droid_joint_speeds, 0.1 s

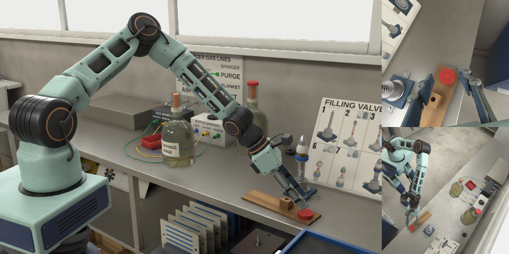R joints 4 61 -44 101 -90 -7 -36, 479 -461 891, 18 -59 -79, -96 -29 1, 58. Torso joints 423. Camera -556 -679 1445, 84 45 -31, 46 -89 -4

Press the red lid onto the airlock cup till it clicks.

[0.00, 0.00, 0.00, 0.00, 0.00, 0.00, 0.00, 0.58, 0.000]
